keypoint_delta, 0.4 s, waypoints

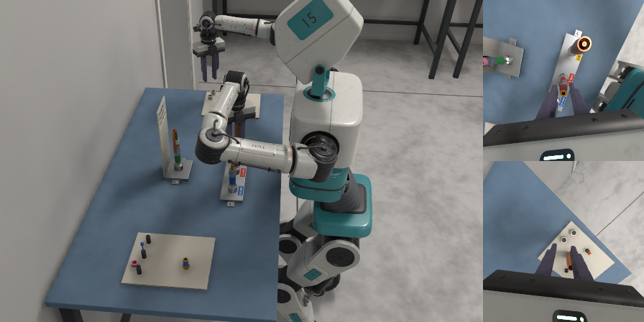R -128 1048 1910, 0 100 0, 87 0 50, 35. L -11 1033 1389, 0 100 0, 93 0 37, 30. Base. Camera 2008, 1 62 78, 100 -1 0

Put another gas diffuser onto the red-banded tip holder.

R501595502 L500500500500499500500499500 B500500500
